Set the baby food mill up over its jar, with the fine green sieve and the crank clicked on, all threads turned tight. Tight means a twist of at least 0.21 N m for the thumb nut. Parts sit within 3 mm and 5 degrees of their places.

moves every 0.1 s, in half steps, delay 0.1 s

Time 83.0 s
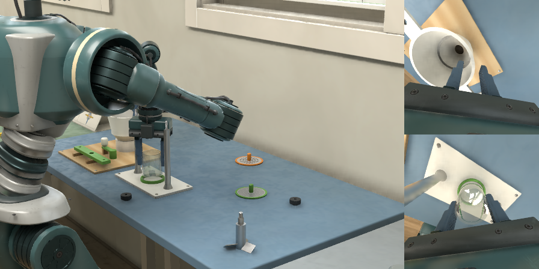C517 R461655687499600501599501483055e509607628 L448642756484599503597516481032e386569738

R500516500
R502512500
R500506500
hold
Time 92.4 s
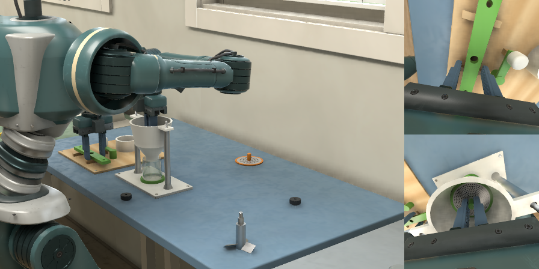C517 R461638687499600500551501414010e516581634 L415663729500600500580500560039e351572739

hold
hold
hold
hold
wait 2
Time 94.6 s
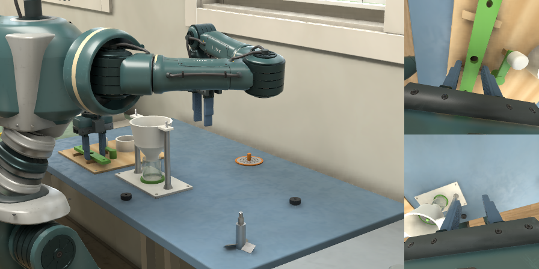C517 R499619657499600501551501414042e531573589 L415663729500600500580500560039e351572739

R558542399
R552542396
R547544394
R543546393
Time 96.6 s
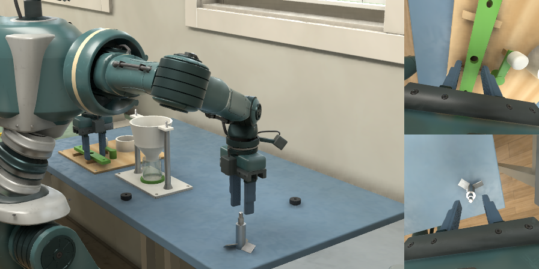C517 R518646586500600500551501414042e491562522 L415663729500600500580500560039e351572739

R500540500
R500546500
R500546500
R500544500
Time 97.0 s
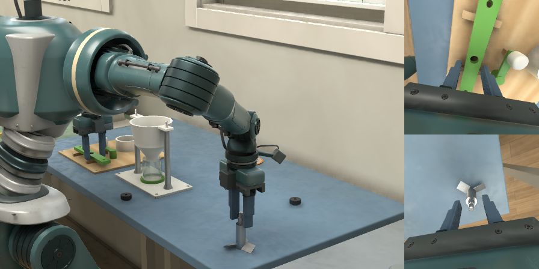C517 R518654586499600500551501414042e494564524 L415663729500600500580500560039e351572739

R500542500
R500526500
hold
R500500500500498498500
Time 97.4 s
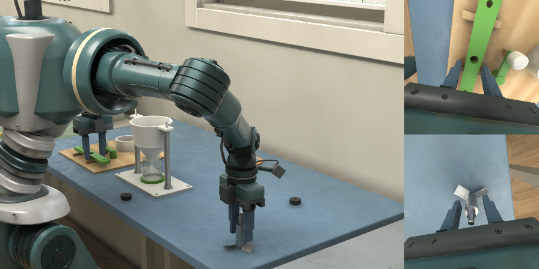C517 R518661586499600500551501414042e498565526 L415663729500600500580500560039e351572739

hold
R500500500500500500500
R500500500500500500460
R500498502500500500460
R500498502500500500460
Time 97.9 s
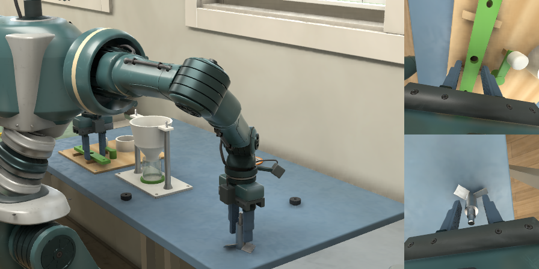C517 R518661586500600500551500414042e498565526 L415663729500600500580500560039e351572739

R500500500500500500467
hold
hold
R500498500
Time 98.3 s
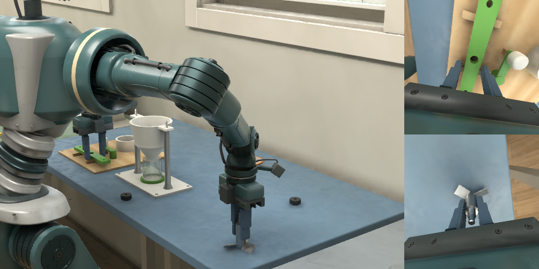C517 R518661586500600500551500414021e498565526 L415663729500600500580500560039e351572739

R503482506
R506462515
R510444541
R514434569
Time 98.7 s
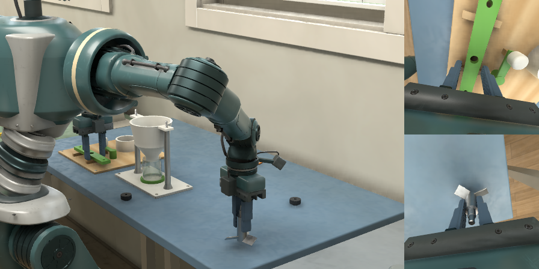C517 R519656588500600500551500414021e498564526 L415663729500600500580500560039e351572739

R509428590
R500426599
R491428602
R482430602
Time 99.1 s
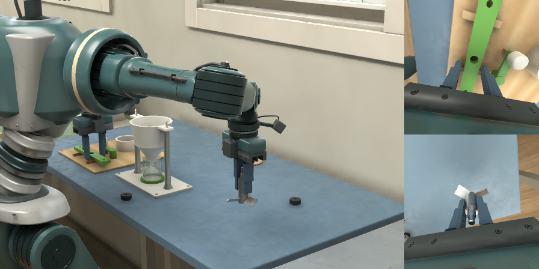C517 R520640608500600500551500414021e507568533 L415663729500600500580500560039e351572739

R472434603
R466436602
R462440602e558500607 Le500500502
R458442601e551488614
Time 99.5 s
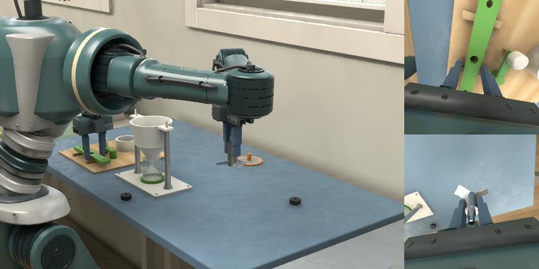C517 R514626629500600500551500414021e521573552 L415663729500600500580500560039e351572739

R452446602
R446450601
R440454600
R435458598 L500502500
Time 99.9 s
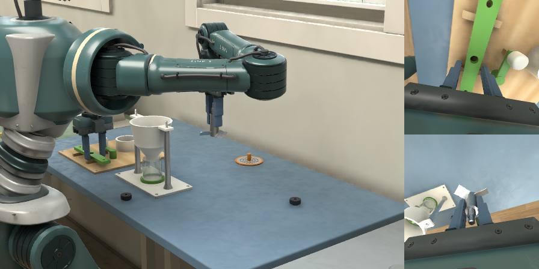C517 R503615651500600499551499414021e530570578 L415663729500600500580500560039e351572739

R429466597
R425472594e481474622
R418484589
R411494584
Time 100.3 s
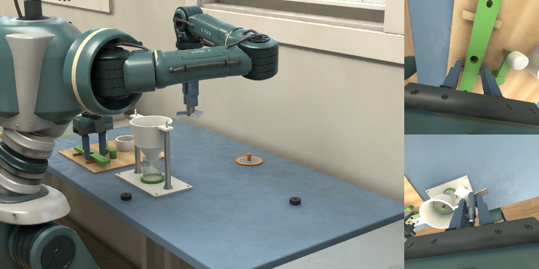C517 R487608671500600499551499414021e529566606 L415663729500600500580500560039e351572739

R403512573
R402530561
R419550538
R444562520
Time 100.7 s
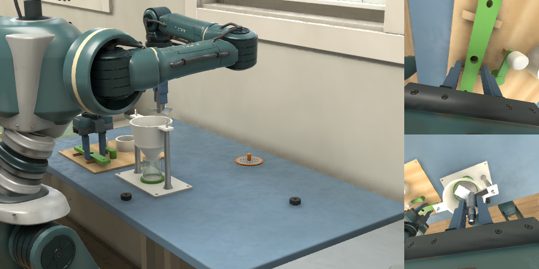C517 R467612686500600499551499414021e519565630 L415663729500600500580500560039e351572739

R473560506
R492548501
R500526500
hold
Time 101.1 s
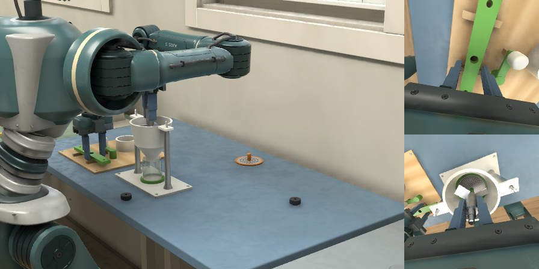C517 R461624687500600500551500414021e516571635 L415663729500600500580500560039e351572739

hold
hold
R502510500
R504522501
R502526502
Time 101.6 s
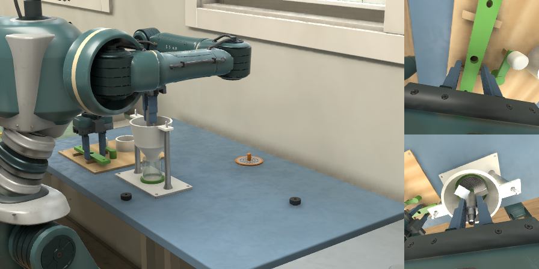C517 R462625687500600500551500414021e516572635 L415663729500600500580500560039e351572739

R500526500
R500526500
R500524500
R500514500
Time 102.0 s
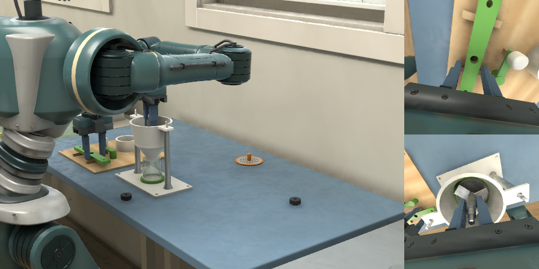C517 R462631687500600500551500414021e516575635 L415663729500600500580500560039e351572739

hold
hold
R500502500500500500523 L500502500500500500461
hold
hold
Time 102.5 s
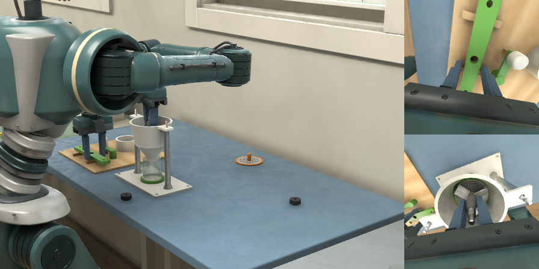C517 R462632687500600500551500414022e516576634 L415663729500600500580500560035e351572739

hold
hold
hold
R500488502 L502492500
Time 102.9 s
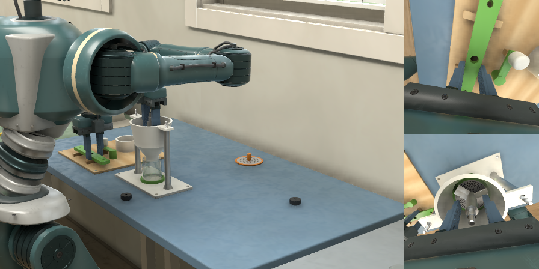C517 R462632687500600500551500414044e516576634 L415663728500600500580501560027e351572739

R500468502 L502472498
R500446500 L500446488
R498428498 L500422472e487462496
R515426492 L504408455
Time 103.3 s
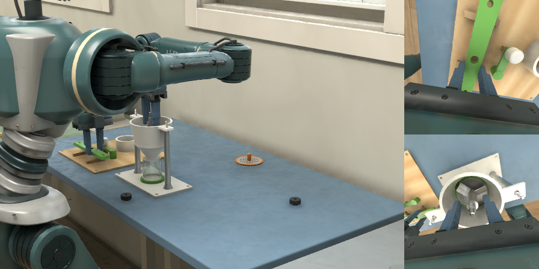C517 R462626687500600500551500414044e516573635 L415658727500600500580500560027e349570739

R546440479 L512404444
R576470465 L521406434
R597500458500500502500 L530410429
R605526455 L539418424e561452501
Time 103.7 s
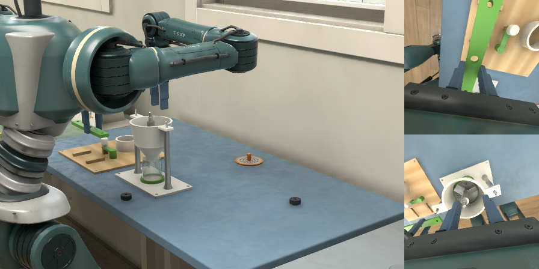C517 R471614683500600500551500414044e520567627 L418637716500600500580500560027e350561739

R605540455 L549426420e582446496
R603548455 L557434419
R601552455 L565444420
R599556457 L573454421
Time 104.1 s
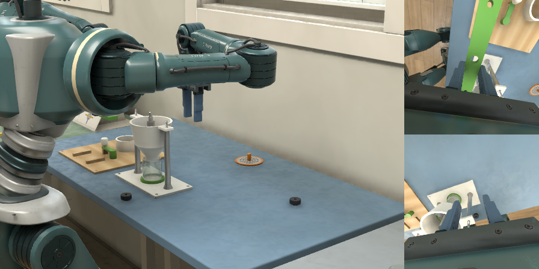C517 R493621674499600500551501414044e528572607 L428621699500600500580500560027e366550738

R597558458e508514428 L582464422e614468467
R597560458 L585478431e608476462
R595562460 L585494445e596490462
R593564460 L574504465
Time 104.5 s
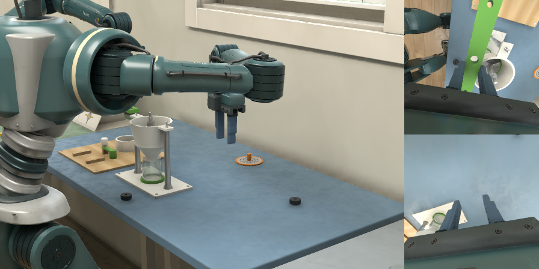C517 R514634665499600500551501414044e530576591 L445613683500600500580500560027e390543732

R593564458 L556510482
R593562458 L534510495
R593562460
R588560463 L502502502500502500500
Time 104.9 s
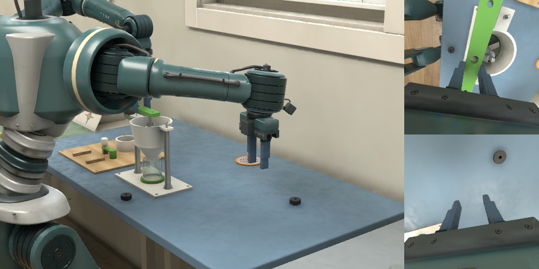C517 R535648656499600500551501414044e530580582 L458614678500600500580500560027e402545726

R582556464
R566544470
R547530479
R527516490
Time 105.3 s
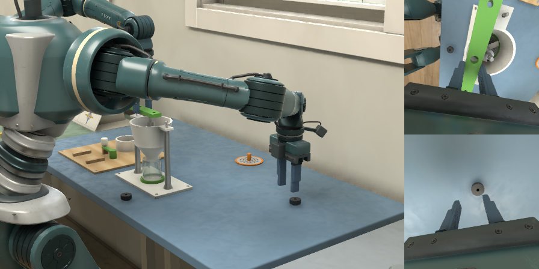C517 R552660648499600500551501414044e529583580 L458615678500600500581500559027e403545726

R512506496
hold
hold
hold
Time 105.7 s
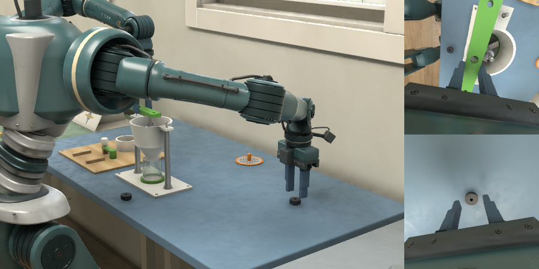C517 R556662647500600500551500414044e529584580 L458615678500600500581500559027e403545726

R498508500 L513500508
R496518499 L527500518500498500500
R496530499 L531502522
R498534500 L531502520
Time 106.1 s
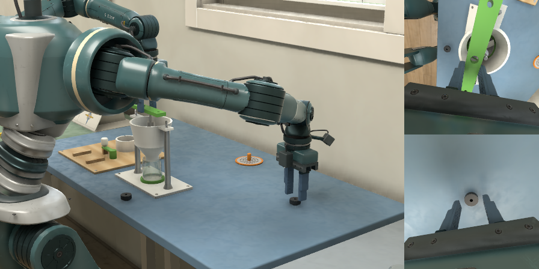C517 R555664647500600500551500414044e529585581 L461615681500600500580500560027e403546726

R500522500 L522500515500500498500
R500508500 L511502508
L505512503
L500522500
